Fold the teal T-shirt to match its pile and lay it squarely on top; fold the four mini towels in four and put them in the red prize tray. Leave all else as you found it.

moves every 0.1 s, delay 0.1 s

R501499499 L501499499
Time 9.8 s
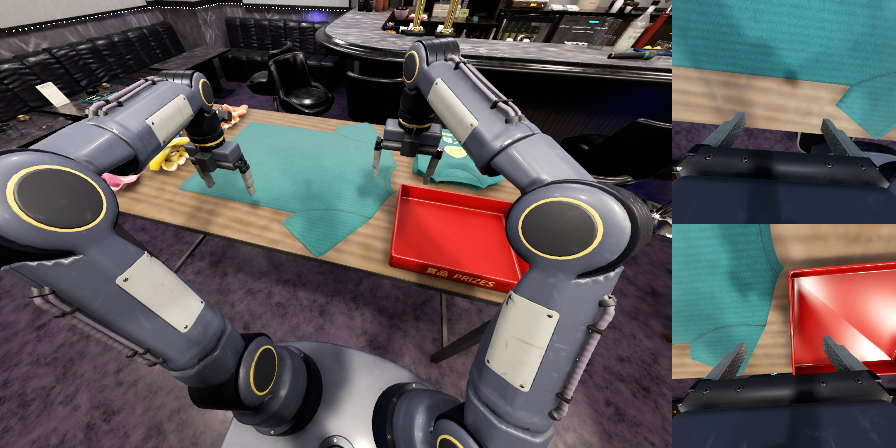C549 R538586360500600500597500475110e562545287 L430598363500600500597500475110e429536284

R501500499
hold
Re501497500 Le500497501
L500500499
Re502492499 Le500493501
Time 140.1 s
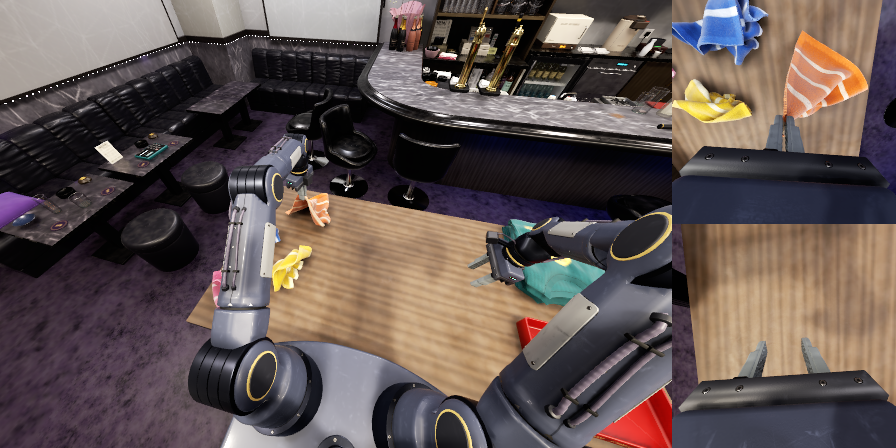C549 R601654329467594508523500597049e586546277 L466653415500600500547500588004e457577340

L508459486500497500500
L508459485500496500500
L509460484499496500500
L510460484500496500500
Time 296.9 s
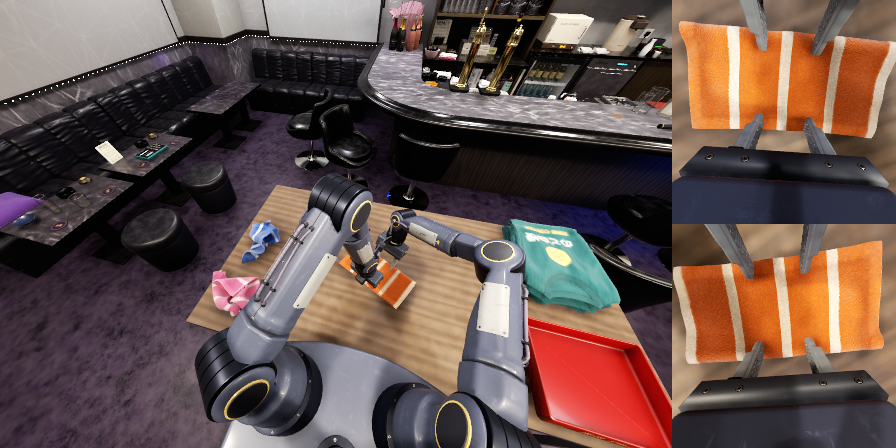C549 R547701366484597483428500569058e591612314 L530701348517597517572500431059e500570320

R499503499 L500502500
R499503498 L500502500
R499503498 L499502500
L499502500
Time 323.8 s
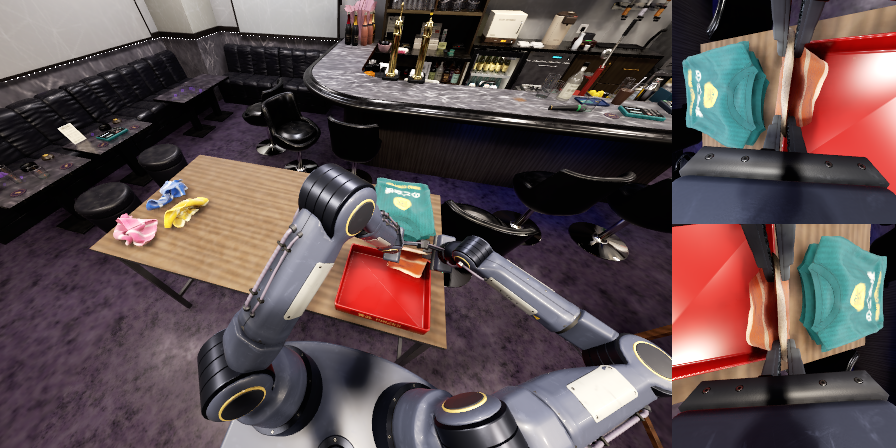C549 R578670358489585552521451584008e633619265 L555670364536584540479549416008e499557309

hold
hold
hold
hold
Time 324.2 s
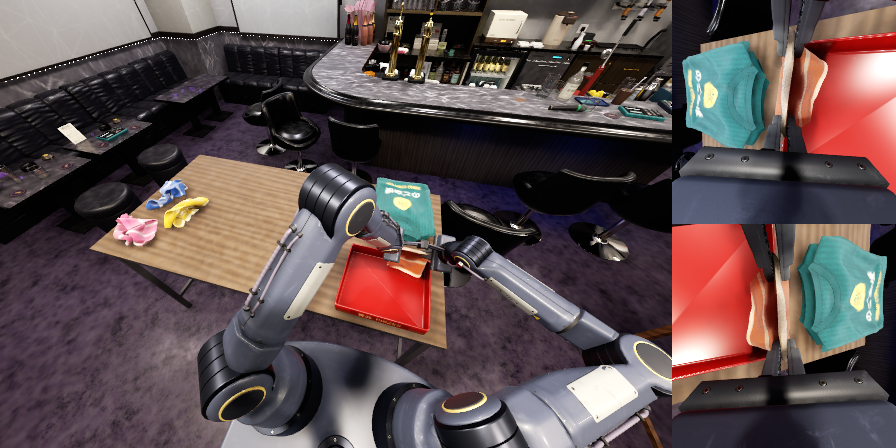C549 R578670358489585552521451584008e633619265 L555670364536584540479549416008e499557309

hold
hold
hold
R498500497502500499500 L499501497502500500500
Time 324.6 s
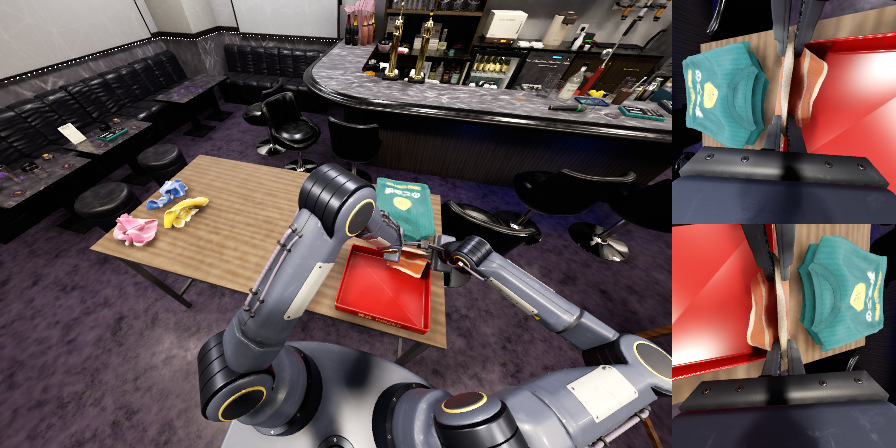C549 R578670358489585552521451584008e633619265 L555670364536584540479549416008e499557309

R497502494504500499500 L498503494503500500500
R497505490505500499500 L497506489504500499500
R497507487506500499500 L496506487505500499500
R496508486506500499500 L496507486506500499500
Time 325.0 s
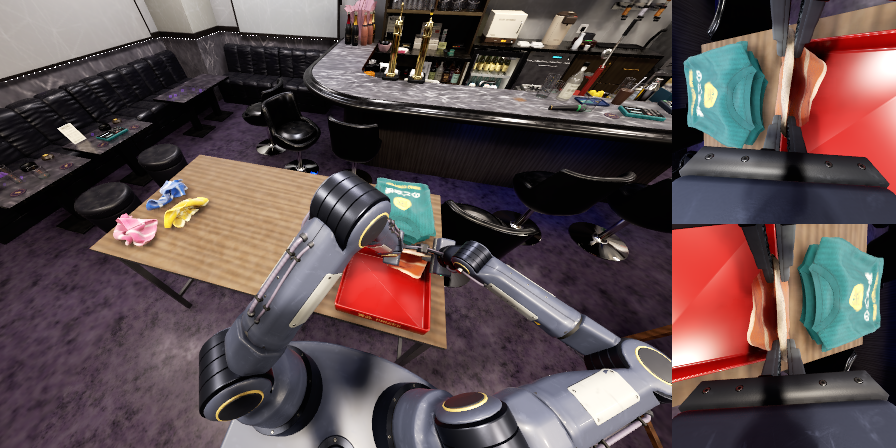C549 R578671356489583555521447583008e633621263 L554671362536583543479552417008e505558303

R496508486506500499500 L496507486506500499500
R495508486505500499500 L495507486505499499500e531518460
R495508486504500499500 L495508486504500499500e526518465
R495507486503500499500 L496507486504500499500e521517470
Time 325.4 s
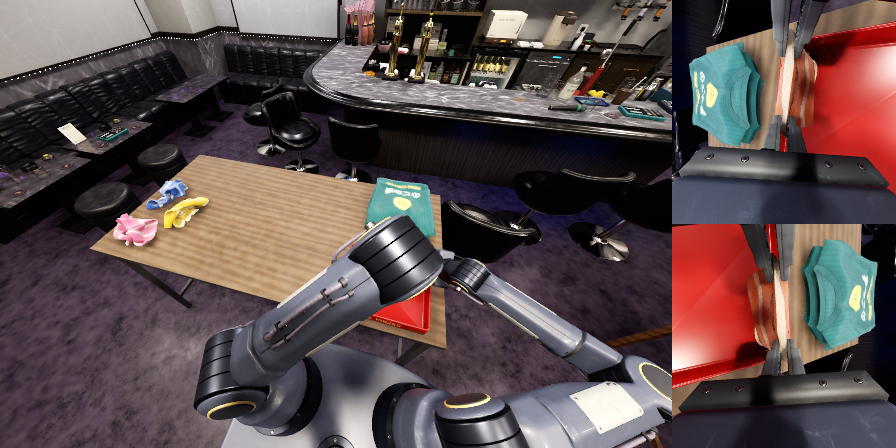C549 R576675351490578561520441578008e634626257 L553675356537579549480558421008e519563286

R496508486503500499500 L495508486503500499500e517517474
R496508486 L495508485e513515478
R495509485 L495509485e510512483
R495509485500500500500 L495510485e508510487
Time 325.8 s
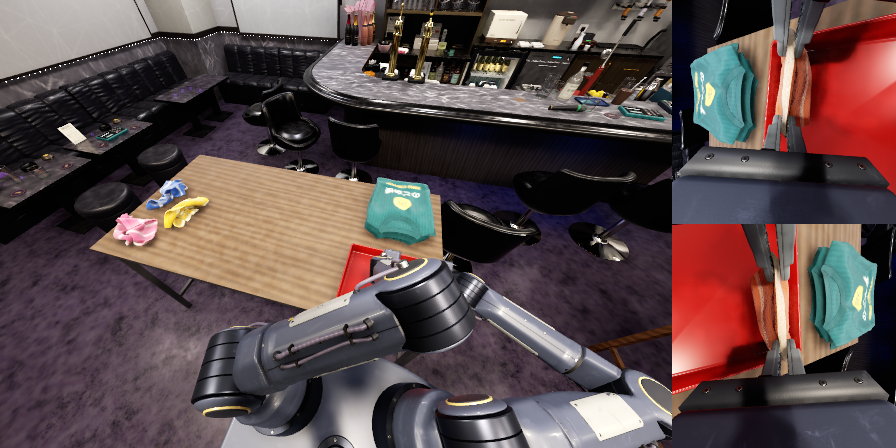C549 R575678345491576564519438576008e634630252 L552678351538577552480561423008e526569275

R496510485499500500500 L495510486499500500500e506509490
R495510486498500500500 L495511486498500501500e505508492
R495511486498500500500 L496511486498500501500
R496511486498500500500 L496511486497500500500
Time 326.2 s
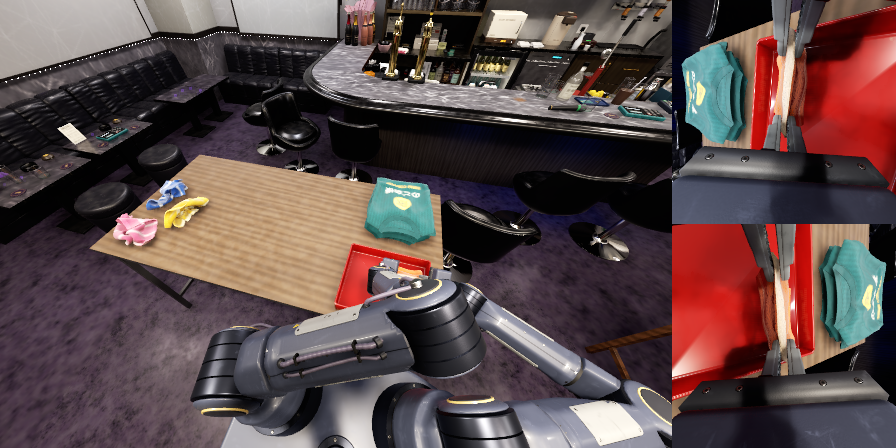C549 R573682339491577563520440577008e634633248 L550682345537578551480560422008e529573270

R496511486496500501500 L495511485496500501500
R496511486495500501500 L495511486495500501500
R496512486495500501500 L496512486495500501500
R495513485495500501500 L496513485494500501500
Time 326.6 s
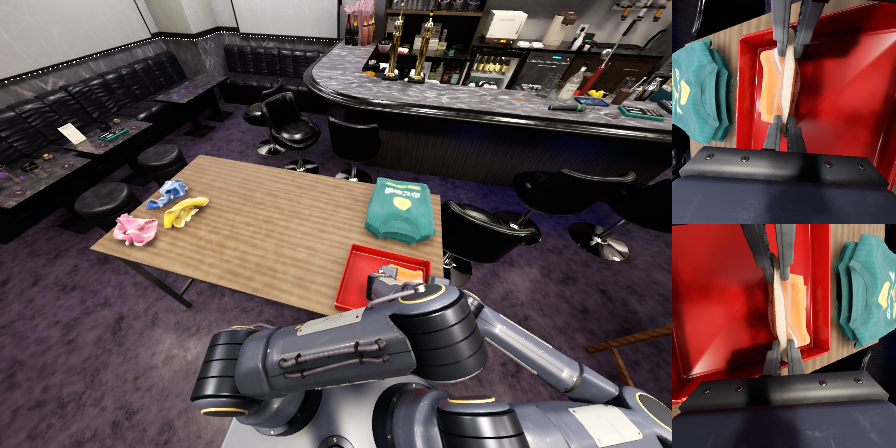C549 R572688333490581558520445581008e634635245 L548688339536581546480555419008e529574271

R495512486494500502500 L495512485494500502500
R495512486493500502500 L495512486493500502500
R496512486492500502500e499503499 L496512486493500501500
R496510488493500501500e499504500 L497510488494500501500
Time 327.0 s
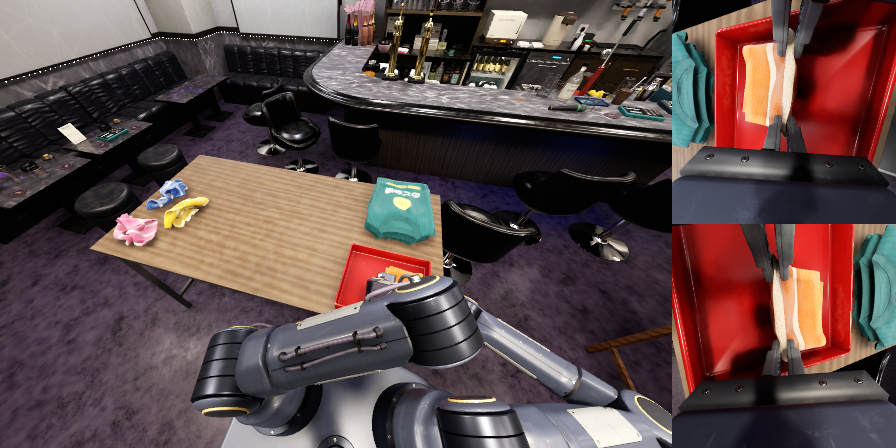C549 R570693328488585551522452585008e634636244 L547693333534586539478547415008e528574275

R497507491495500501500 L497507491495500501500
L497503495
R499501498 L498501498
hold
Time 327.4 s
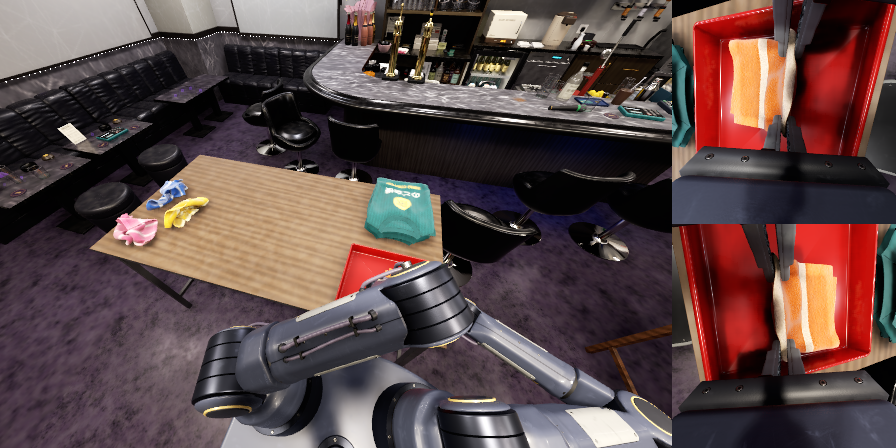C549 R570696325487588546522457588008e634637244 L546696331533588534478542412008e528573278

hold
R499499498500500500510 L499499498500500500510
R498498497500500500518 L498498497500500500518
R498498496 L498498496
R498497496 L498497496
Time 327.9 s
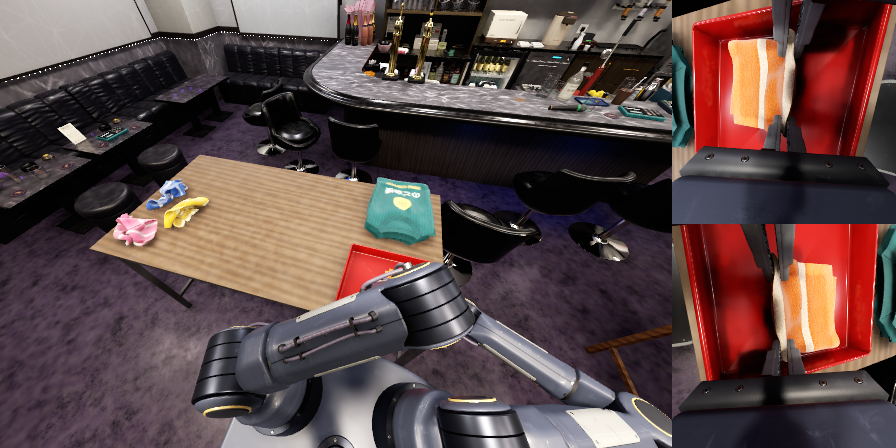C549 R570696324487587547522457587008e634637244 L546696330533588534478543412012e528573277

R498497495 L498497496
R498497495 L498497495
R498497493 L497497493
R497496491 L497497490
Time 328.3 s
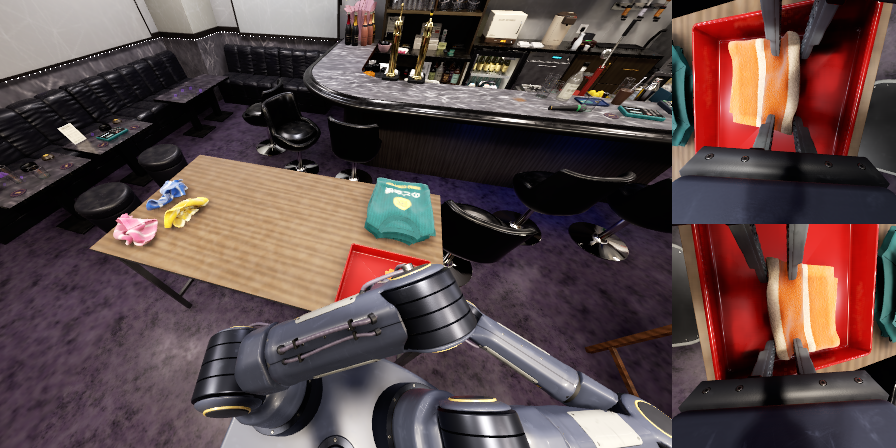C549 R569695323486588546522457588026e634636243 L546695329533588534478542412026e528572276

R496495489 L497495489
R496494489 L496493489
R496491490 L496490491
R497486492 L497487492
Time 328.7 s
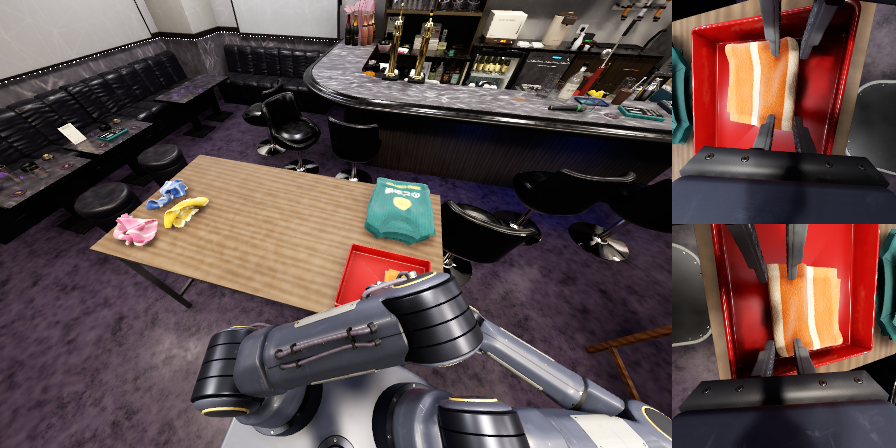C549 R568693319487588546522457588026e634635240 L545693325533588534478542412026e527570272

R498480495 L498481495
R499475498 L499476497
R499469503 L500469502
R500465507 L500465507
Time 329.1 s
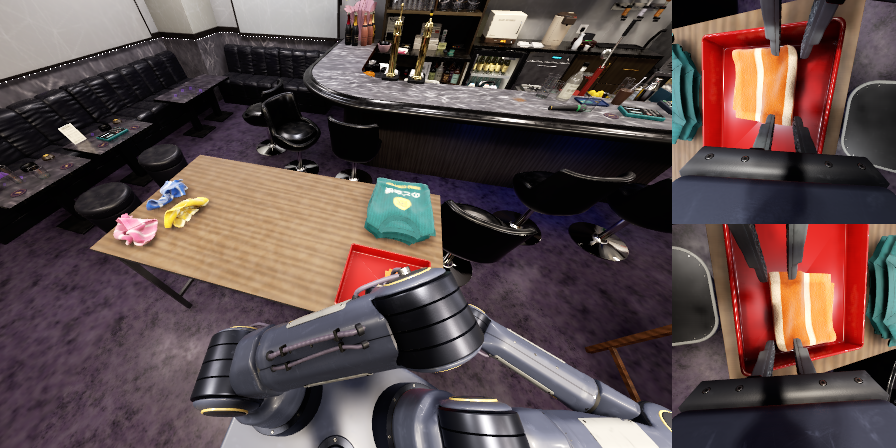C549 R568686317487588546522457588026e635630240 L544686323533588534478542412026e522563271

R501464512 L502464512
R502464515e501473513 L503464515
R503469515e500481510 L503469515
R502477512 L502477513
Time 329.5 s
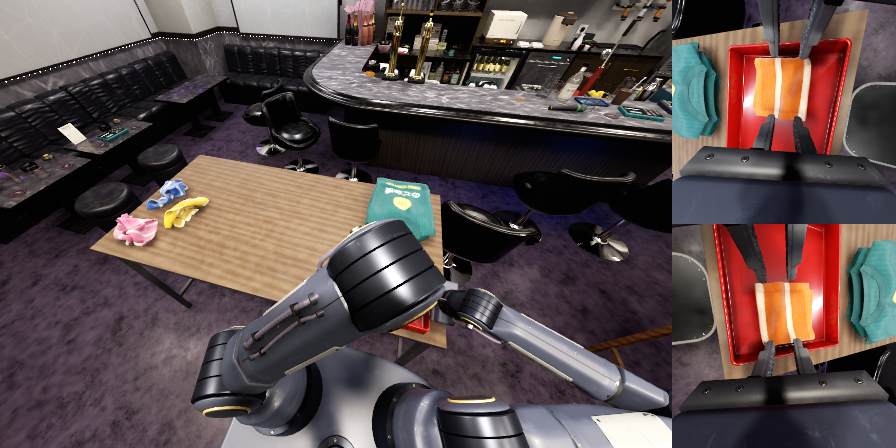C549 R569672321487588546522457588026e637618245 L546672327533588534478542412026e508550278

R501488507 L502488507
hold
L499499499
hold
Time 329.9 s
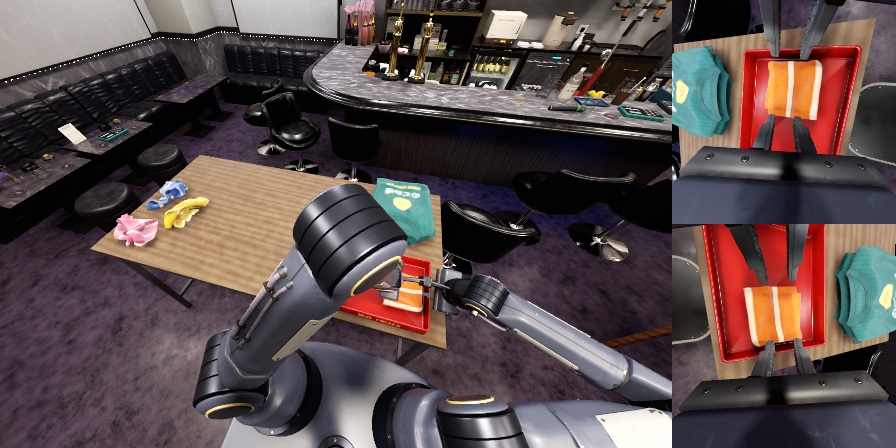C549 R570667325486588546522457588026e637615247 L547667330533588534478542412026e502546283

hold
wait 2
R499500500
hold
hold
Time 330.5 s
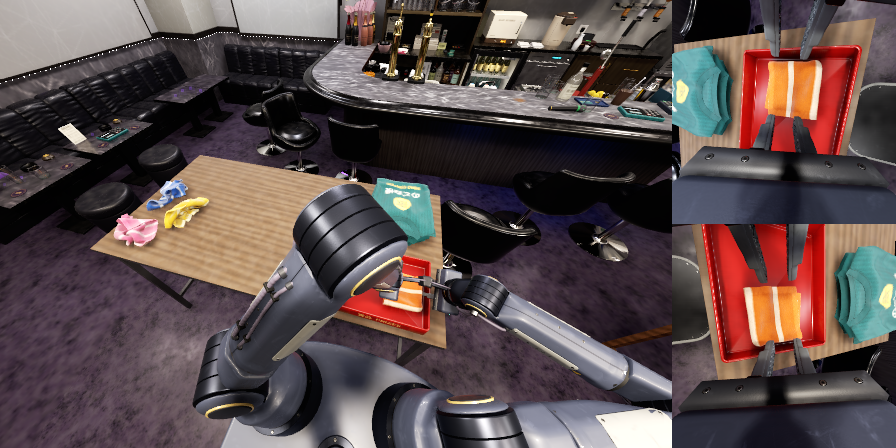C549 R570667325487588546522457588026e637615247 L546667330533588534478542412026e502546283

hold
B500502500
B501506500
B503513500
B505520500
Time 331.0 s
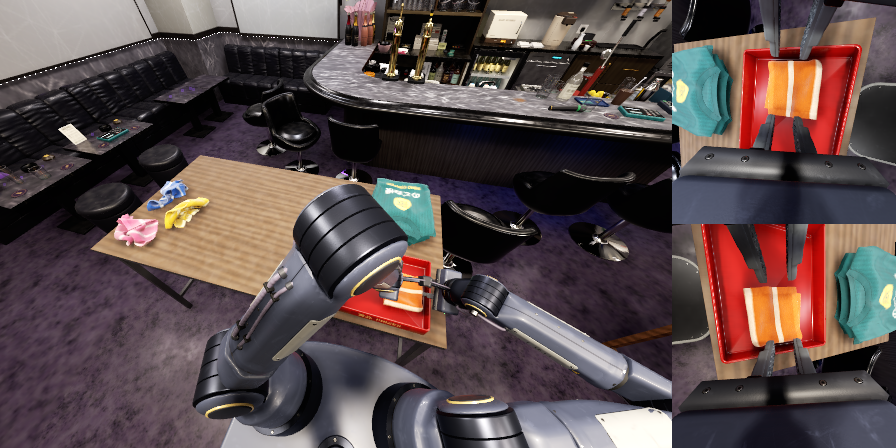C549 R569667325486588546522457588026e636615247 L546667331533588534478542412026e501546283

B507528500
B509535500
B510541500
B511547499
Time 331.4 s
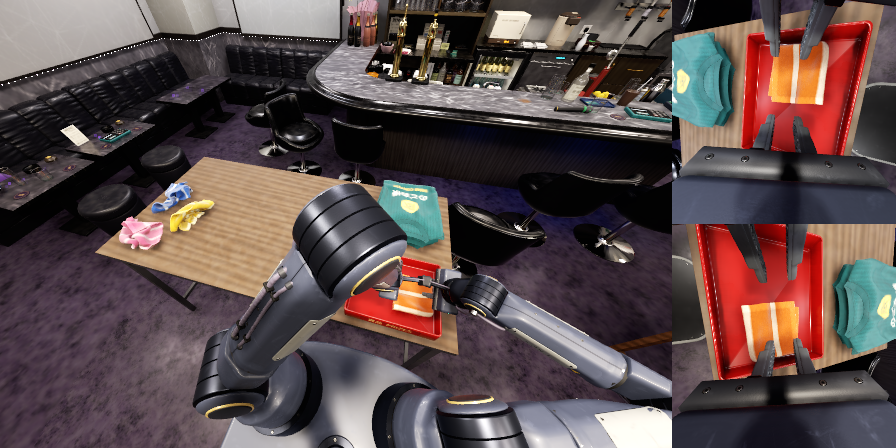C549 R569667325486588546522457588026e636615248 L546667331533588534478542412026e501546284

B512551499
B514558500
B515562500
B516565500
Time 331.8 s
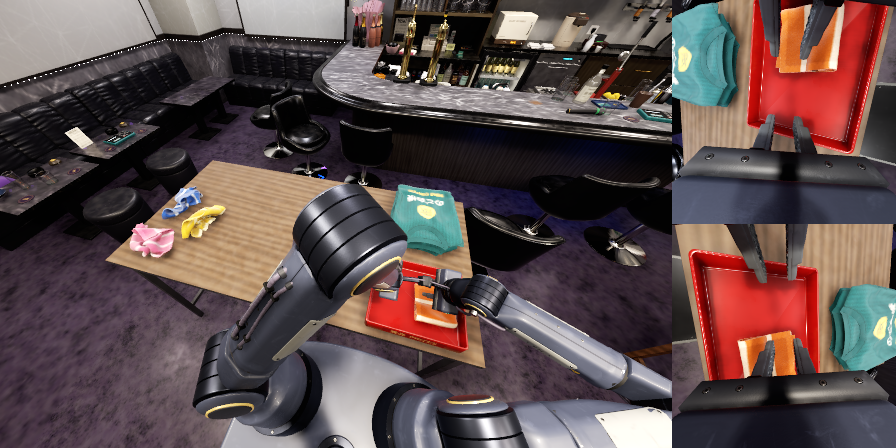C549 R569667325486588546522457588026e636615248 L546667331533588534478542412026e501546284

B517567500
B518572500
B518572499
B518574499
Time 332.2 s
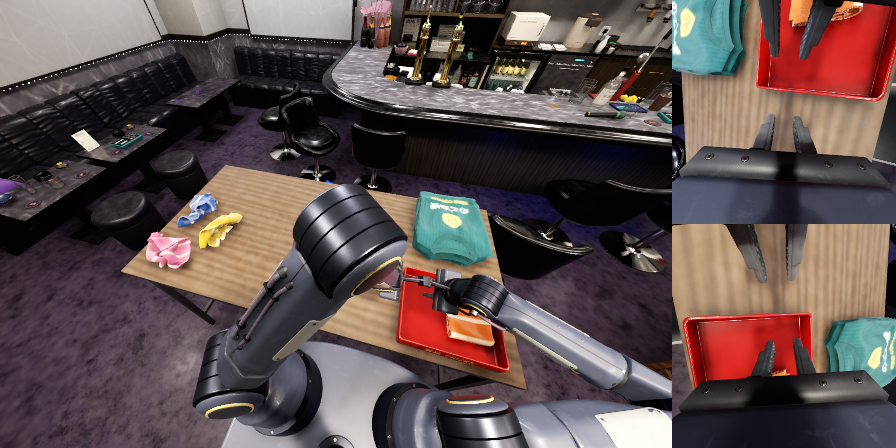C549 R569667325486588546522457588026e637615247 L546667331533588534478542412026e501546283

B518575500
B518576500
B518574500
B517572499
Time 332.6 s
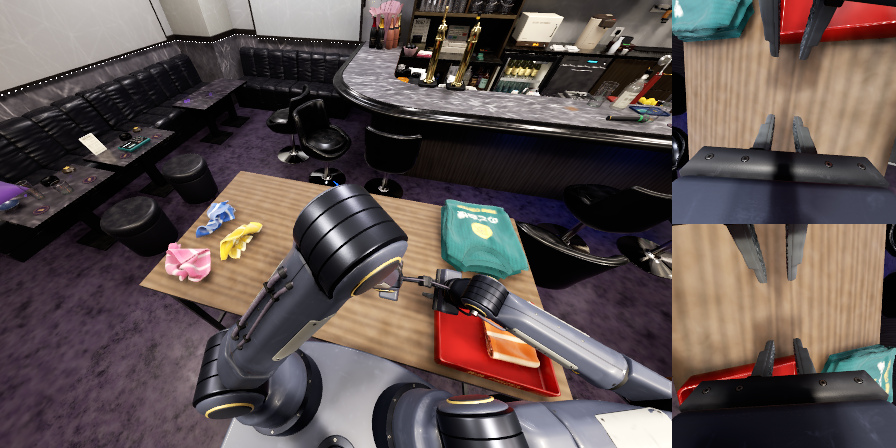C549 R570667325487588546522457588026e637615247 L546667330533588534478542412026e502546283

B517571500
R499499499 B516568500
B515563500
B514558499
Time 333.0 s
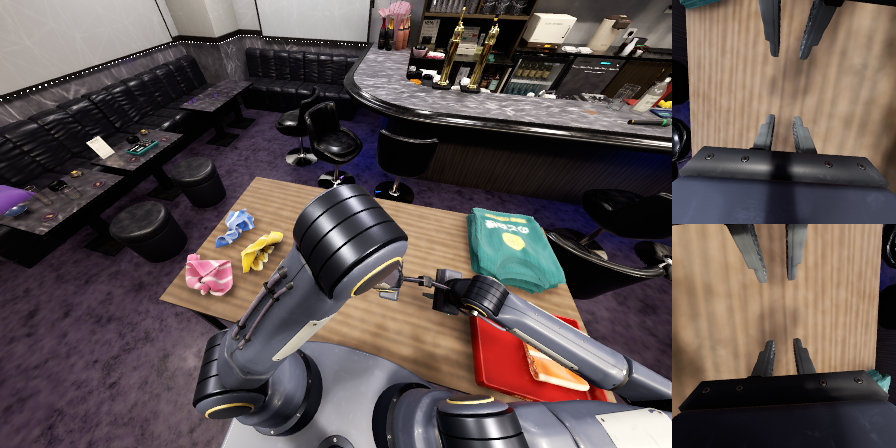C549 R570667325487588546522457588026e637615247 L547667330533588534478542412026e502546283

B513553500
B512550500
B511544500
B510538499
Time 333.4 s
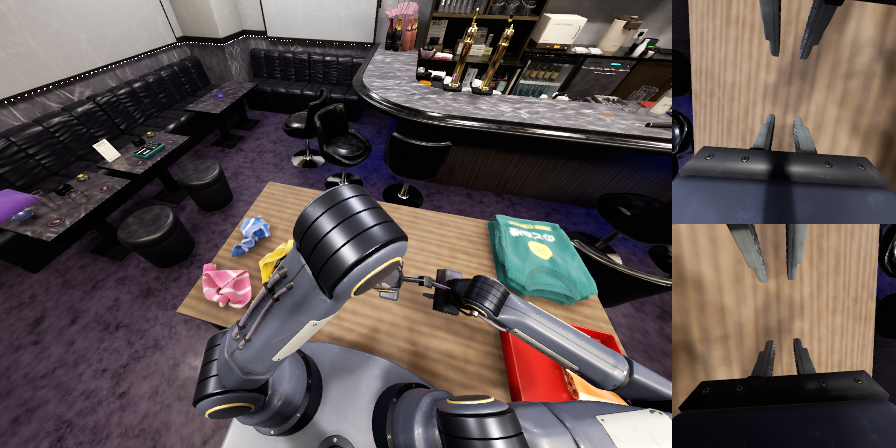C549 R570667325487588546522457588026e637615246 L547667330533588534478542412026e502546283

B508530500
B506524500
B504516500
B502509500
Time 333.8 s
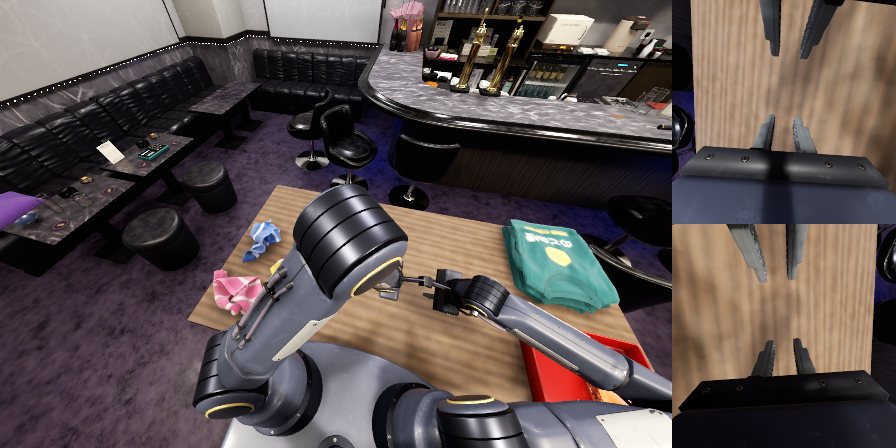C549 R570667325487588546522457588026e637615246 L547667330533588534478542412026e502546283

hold
hold
hold
hold
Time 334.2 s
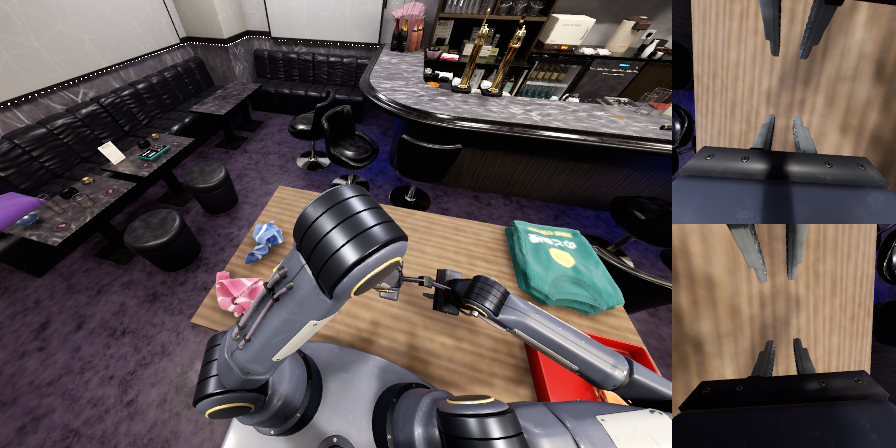C549 R570667325487588546522457588026e637615247 L546667330533588534478542412026e502546283

hold
R500498500500496499500 L495499502499499500500
R502496501501492497500 L491498504499498501500
R505494502501487496500 L485497508498497502500
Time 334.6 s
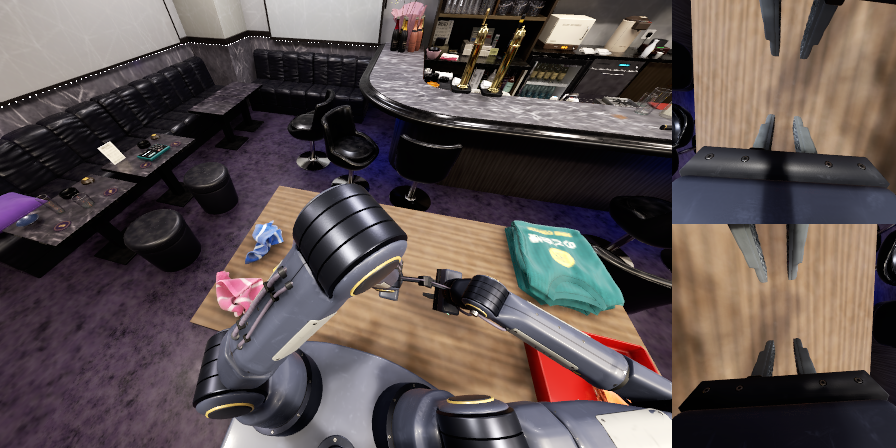C549 R570667325486588546520457588026e637615247 L546667331533588534478542412026e501546284

R506493502501484495503 L481497510497497503503
R506493502501482494500 L480497512497496503500
R506493503502481494504e500495494 L479497512497495503500
R507493502502481494500e500498494 L479498511497496503500
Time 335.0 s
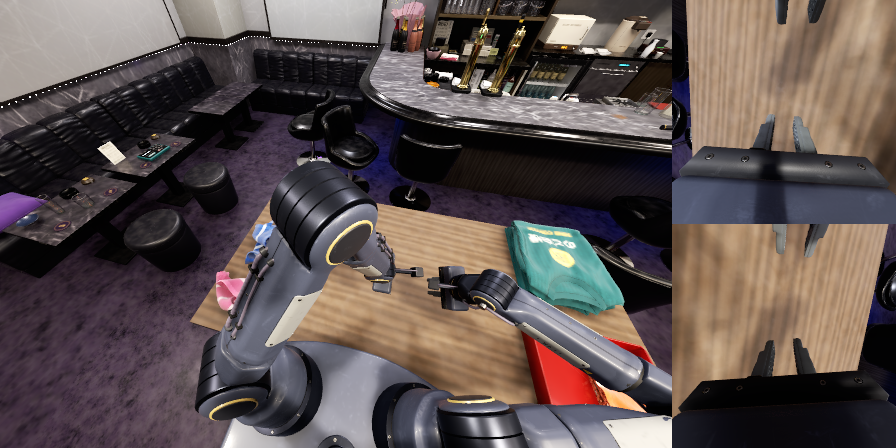C549 R573665326483588544499455589026e637610244 L540666335528590532481538409026e494544291

R507493502501482494500 L480498511497496502500
R506494502501482494500 L480499512497496502500
R506493502502481494503 L479498513497495503500
R507494502502481494500 L479498512497496503500
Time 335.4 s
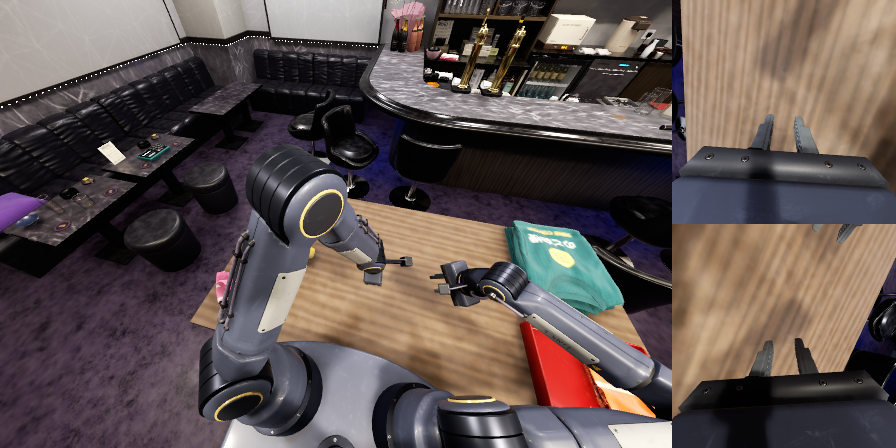C549 R576662327479589540472455585030e637609242 L532665340523593530485534407029e486543299

R507494501501481494500e500499500 L480498511497496503503
R506495501501482494500e500502502 L480499512496495503500
R506495501502482494500e499501503 L479499512496495503500
R505495501502482494500e500499502 L480499512497496502500
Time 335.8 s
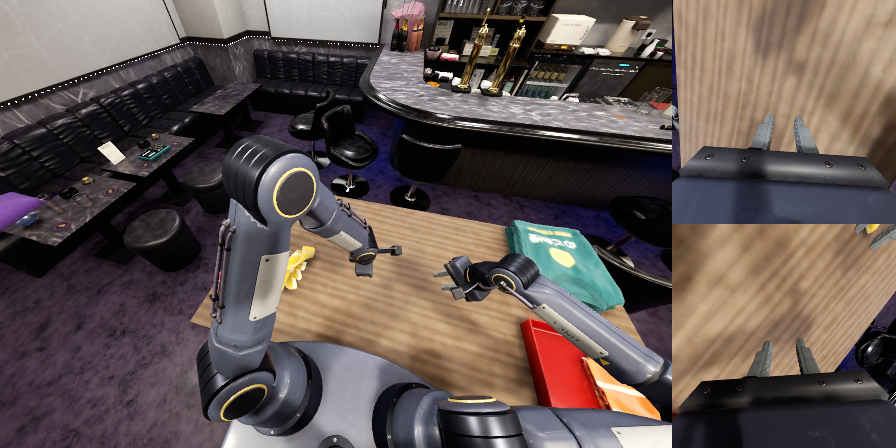C549 R579660328476590536447457573033e637608242 L524665345517595526490528405029e478543305

R506495500501481494504e500499503 L479500512497496502500
R506495500501481493500e500501505 L479499512497496503500
R506496500501481494505 L479499513497496503500
R505497499502481494500 L480499513497496503500
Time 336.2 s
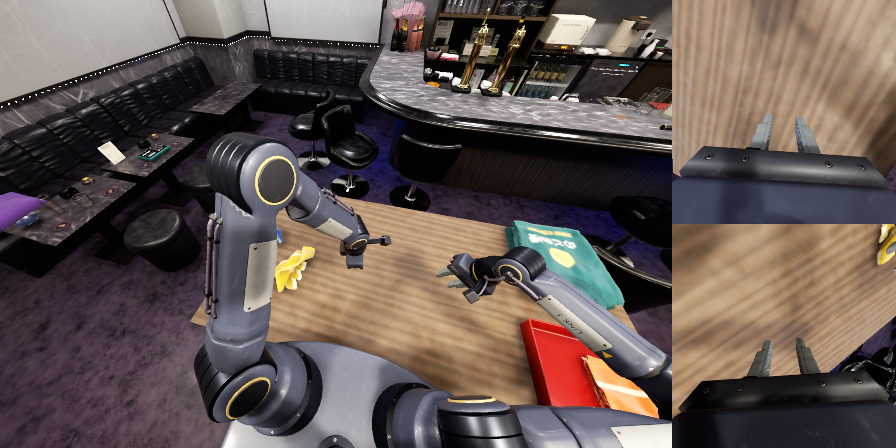C549 R582658328475592531427461555033e637608243 L516665350512597523495523403032e471544309

R505497499502482494500 L479500513497496503503
R505498498501482494500 L479500512497495503500
R505498498501482494500 L479500512497495502500
R505498498504482495500 L479500512497496502500
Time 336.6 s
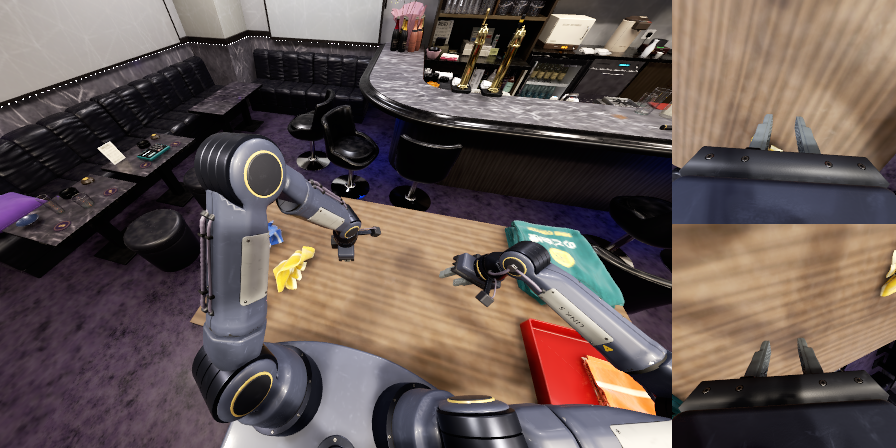C549 R584657328475593526412466533038e637608244 L508665356507598519500519402032e466546313

R504498499507482497503e501510493 L479500513496496501500
R504498499508483499500e501515491 L480500512496495500500
R503498499509484500500e501518488 L480501512495495500500
R503498499510484500500 L480501512495496500500
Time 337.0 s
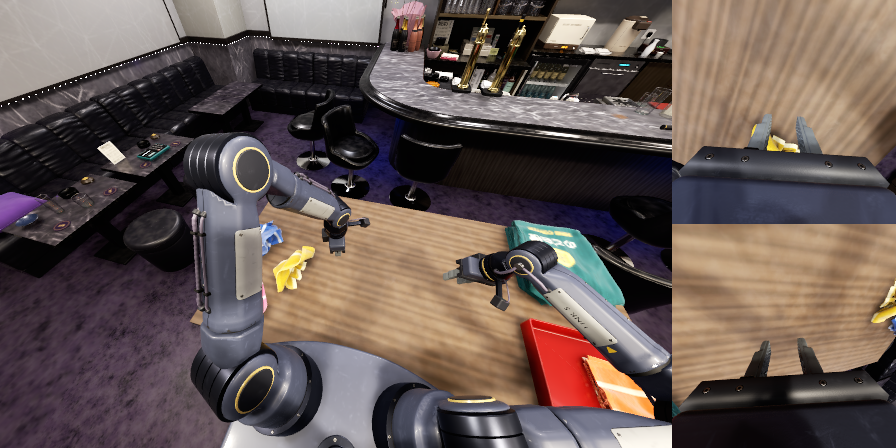C549 R587657328471592528405469504041e637612241 L499665361504599513507513401035e459548317

R503498499510483500500 L480502513495496500500
R503498499510483500500 L480503513496495499500
R503498499510483500500 L480503513496495499500
R503498499510483500500 L479504513496495500500
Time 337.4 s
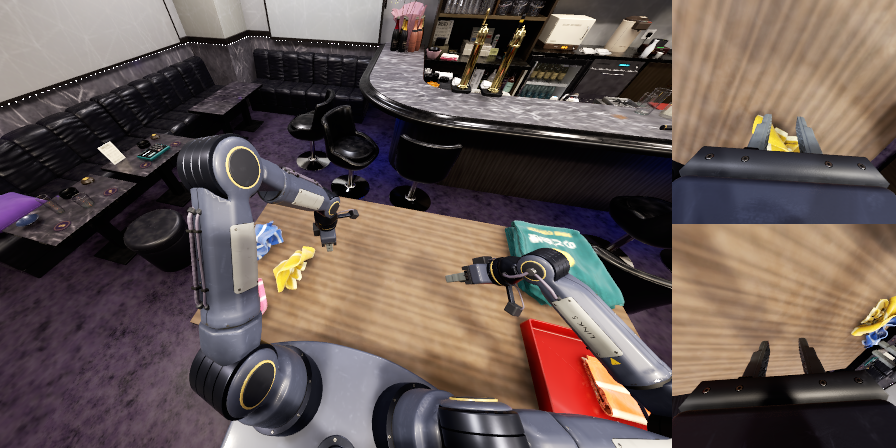C549 R588656328465588532407470480041e637617237 L492666366504600507512507401035e455551320

R503498499510483500500e498519494 L480504513495495500500
R502498499510483500500 L480505513495495500500
R502498498510483500503 L480505514495495499500
R502498498509484500500 L480505513496496499500
